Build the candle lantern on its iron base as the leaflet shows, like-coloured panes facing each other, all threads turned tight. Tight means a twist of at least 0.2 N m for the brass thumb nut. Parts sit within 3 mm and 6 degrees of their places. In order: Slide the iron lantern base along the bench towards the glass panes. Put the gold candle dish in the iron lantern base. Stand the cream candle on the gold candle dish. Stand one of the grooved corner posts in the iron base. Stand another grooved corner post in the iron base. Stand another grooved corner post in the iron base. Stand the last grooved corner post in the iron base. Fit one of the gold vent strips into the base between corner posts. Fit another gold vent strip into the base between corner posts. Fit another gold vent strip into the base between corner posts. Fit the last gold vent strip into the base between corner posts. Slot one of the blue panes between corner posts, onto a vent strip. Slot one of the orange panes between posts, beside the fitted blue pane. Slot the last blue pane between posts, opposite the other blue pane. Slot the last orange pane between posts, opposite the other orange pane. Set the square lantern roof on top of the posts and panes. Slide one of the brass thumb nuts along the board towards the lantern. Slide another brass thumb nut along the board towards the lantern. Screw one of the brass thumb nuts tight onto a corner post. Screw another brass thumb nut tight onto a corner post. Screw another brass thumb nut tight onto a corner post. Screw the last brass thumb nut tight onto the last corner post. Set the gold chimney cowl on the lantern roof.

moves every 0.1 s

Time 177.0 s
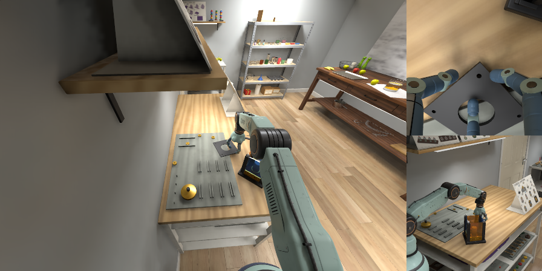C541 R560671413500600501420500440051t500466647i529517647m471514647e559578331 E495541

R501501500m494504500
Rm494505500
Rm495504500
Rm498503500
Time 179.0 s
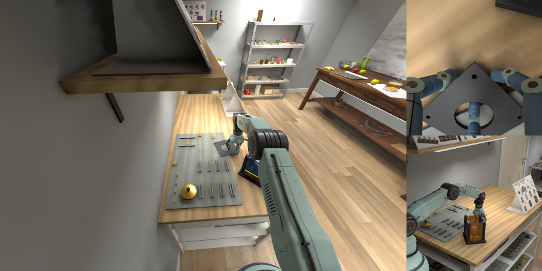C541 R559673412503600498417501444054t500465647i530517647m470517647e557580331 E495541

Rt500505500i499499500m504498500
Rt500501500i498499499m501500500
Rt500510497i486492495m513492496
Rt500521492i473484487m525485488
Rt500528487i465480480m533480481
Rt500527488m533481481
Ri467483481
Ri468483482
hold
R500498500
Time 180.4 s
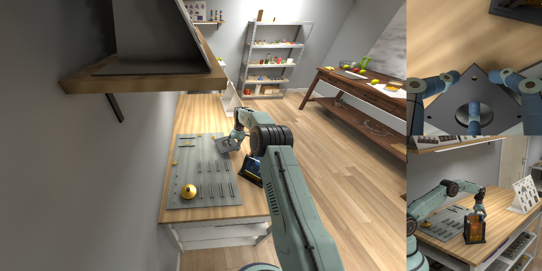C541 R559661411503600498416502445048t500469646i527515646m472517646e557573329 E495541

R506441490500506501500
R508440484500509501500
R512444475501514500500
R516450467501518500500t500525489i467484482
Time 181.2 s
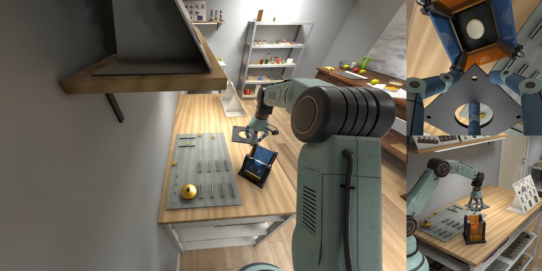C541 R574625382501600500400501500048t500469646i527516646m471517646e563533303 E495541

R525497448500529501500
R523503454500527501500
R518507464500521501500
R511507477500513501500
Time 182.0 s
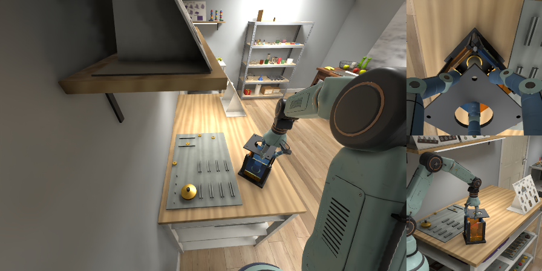C541 R583627362500600500408500539048t500469646i527516646m471517646e566522288 E495541

R501500494
R502501487501499501500
R502501484
R502502484
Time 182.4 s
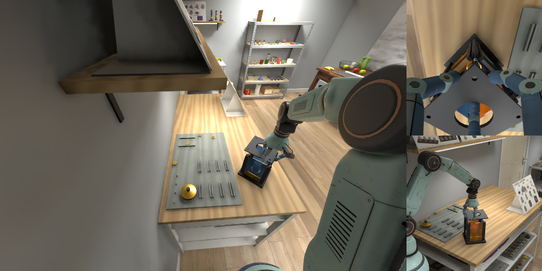C541 R584628357499600501407498538048t500469646i527516646m471517646e566520285 E495541

R501503487
R500503491
R500504496501499500500
R501505498
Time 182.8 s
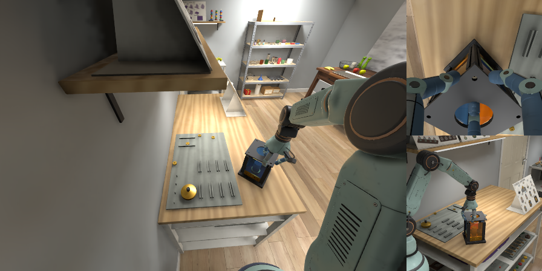C541 R584630354499600501407498537048t500469646i527516646m471517646e565519283 E495541

R500505499
R500505500
hold
Rt500524490i467483482m534481480
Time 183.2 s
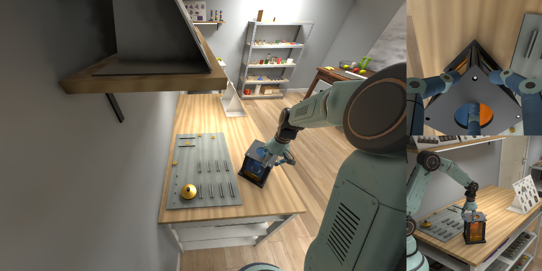C541 R584631354499600502407499537048t500469645i527516646m471517646e566519283 E495541

hold
R500500500500500501500
hold
hold
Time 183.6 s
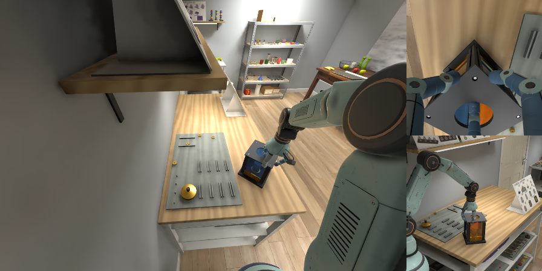C541 R584631354498600501407498537048t500469645i527516646m471517646e566519283 E495541

R500501500
R500503500t500518493i474487488m527485487
R500503501t500506498i491495497m510495497
R499503501t500499500i500500501m501500500
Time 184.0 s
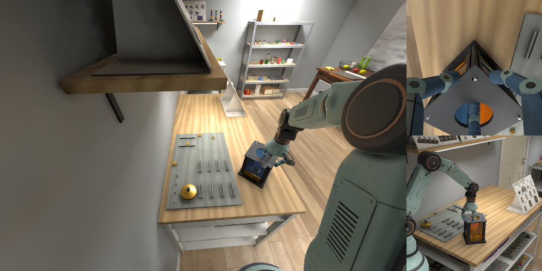C541 R584633354498600501407498537049t500468645i528517646m471517647e566520284 E495541

R500502501500500500500t500501500i499500500m501500500
R501502500t500501500
R501502499500501500500i498499499
R500502498
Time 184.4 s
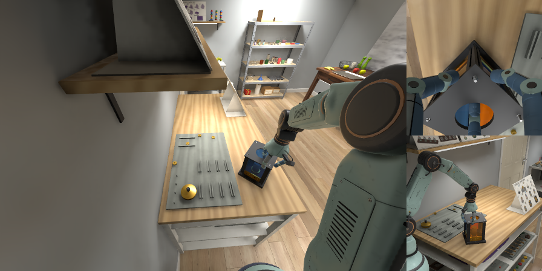C541 R584633354499600501408498538052t500468646i529518647m470518647e566520285 E495541

R499501499t500502499i497498499m502498499
R498501501t500503499i497498499
R499501501t500502500i495496498m506496498
R501501501500499500500t500507498i489493496m512493496
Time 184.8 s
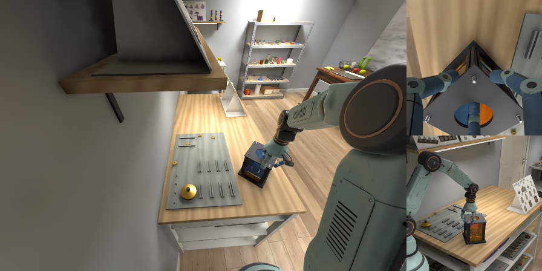C541 R584634354499600501407498538051t500467646i528516646m469517647e566520285 E495541

Rt500513496i483490493m519489493
Rt500515495i481489492m521489492
Rt500514496i482490493m519490493
R500500500t500512497i483491494m518490494
Rt500508498i488494496m513493496
R500499500t500503499i496498499m505497499
Rt500499500i501500500m499500500
R500499500t500497500i503501500m498501500
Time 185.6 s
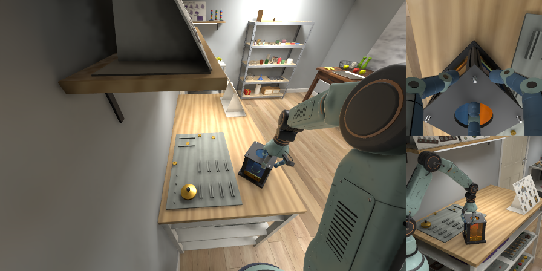C541 R584634354499600501407498537052t500467646i529516646m469518647e566520285 E495541

R500497500t500495500i504502500m496502500
R500487500t500494500i506503500m496503500
R499477502500501501500t500505501i495498501m505497500
R493471510501507501500t500511501i490495501m511494500
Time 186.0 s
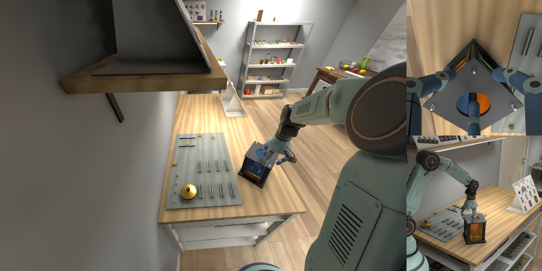C541 R584627355498600502408497539055t500465647i530517647m468518647e565519282 E495541

R485474522503515501500
R476486536505524502500t500513500i489493500m511494500
R468500547506530503500t500513500i488493500m511494500
R466508551507533505500t500506499i495497499
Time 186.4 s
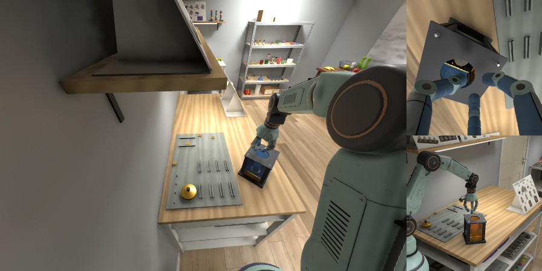C541 R572622371497600510429491570023t500482647i517510648m482511647e563521286 E495541

R465511551508534506500t500513494i483490491m516490492
R465513550507534507500t500503499i497498499m504497499
R465514551507533507500t500510496i487493494m511493494
R466516552508533508500t500516491i480489486m519489486
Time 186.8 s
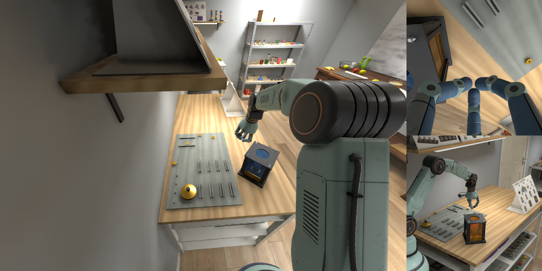C541 R557628394496598521473479594001t500490643i507504643m492504643e558529299 E495541

R466517551508533510500t500496502i503502502m497502502
R466517549507532511500t500497502i502501502m499502502
R466519550507532511500t500493504i507504505m493505505
R466521550507531512500t500501500i498499500m501500500
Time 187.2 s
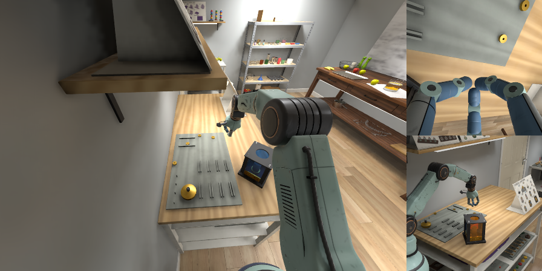C541 R543635415494595532523470593008t500487646i509505645m490506645e553542312 E495541

R467523549507530513500t500498502i504503502m497502502
R467526549507530513500t500499501i503502501m498501501
R469528546506528513500t500503501i498499501m502499501
R471532542506525513500t500505500i497498501m503498501
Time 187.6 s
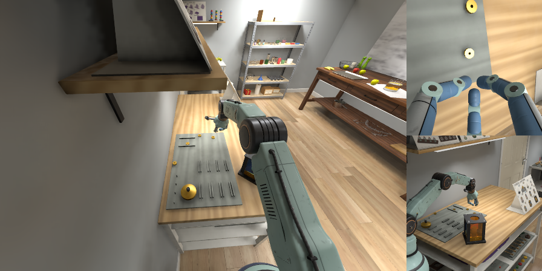C541 R529646436493591542565472571008t500488647i510506647m489506646e546563325 E495541

R477534535505520511500t500505500
R485530522504513507500t500505500i496497500m504498500
R493525511503507504500t500505500i495497500m505497500
R498514505t500501499i498499499m502499499
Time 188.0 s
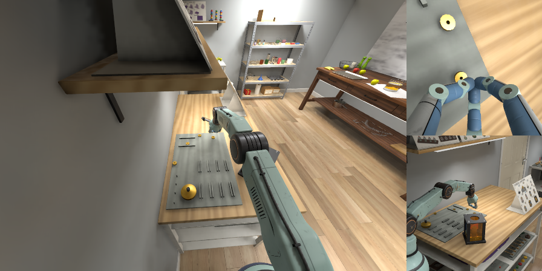C541 R523658444492588547578476558000t500493647i507504648m493504648e542582331 E495541

Rt500505498i494496497m506496497
Ri493496496m507496496
R500501500t500506498
hold
hold
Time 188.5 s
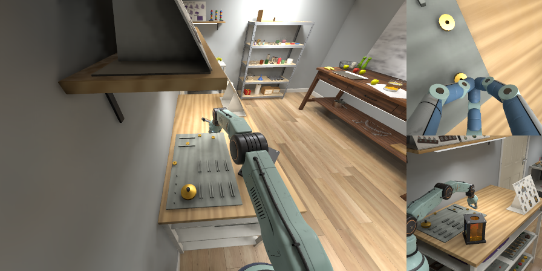C541 R523658444492588547578476557000t500493647i506504647m493504647e542583331 E495541

R500510500
R500518500
R500521501
R500516501
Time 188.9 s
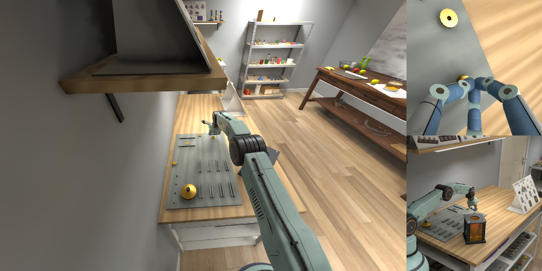C541 R523664444492588547578476558000t500493647i506504647m493504647e542587332 E495541

R500515500
R500511500
R500507500t500504498
R500504498t500506497i491495495m509495495
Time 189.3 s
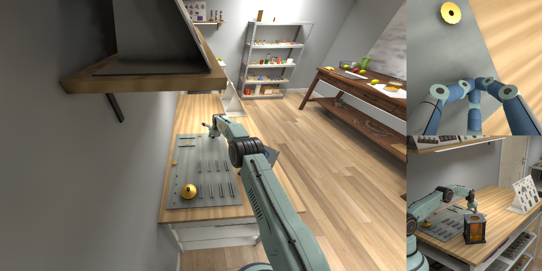C541 R523668445492588548578476557000t500494647i506504648m493504647e542590332 E495541

R502503493
R504503486t500506497i491494495
R505503481
R504503479m508494495
